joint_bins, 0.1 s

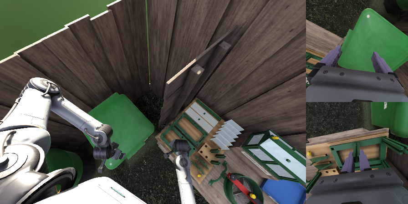R joints -11 6 -31 97 7 -84 43, 310 -90 140, 0 0 -100, 31 95 0, 19. L joints 51 57 -120 136 -49 -58 152, 110 230 235, 0 0 -100, 0 100 0, 94. Torso joints 760. Base. Camera 211 28 1019, 35 19 -92, 48 -88 0

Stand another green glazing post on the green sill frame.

128 128 128 128 128 128 128 0 128 128 128 128 128 128 128 255 128 128 128 128
